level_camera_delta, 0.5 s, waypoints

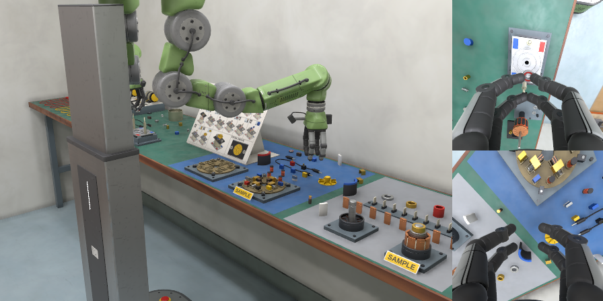R 285 499 1510, 0 100 0, -4 0 100, 36, tips 18 -26 146, 18 26 147, -18 26 147, -18 -26 146. L -437 485 2206, 1 100 0, -72 0 -70, 7, tips 18 11 145, 18 -12 144, -18 -7 144, -18 6 144. Base. Camera 641, 0 30 95, 100 2 0

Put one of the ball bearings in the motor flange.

R500500500t500500500i500501500m500501500r500500500 L505561501500500500493t500498499i500505498m500504499r500495498
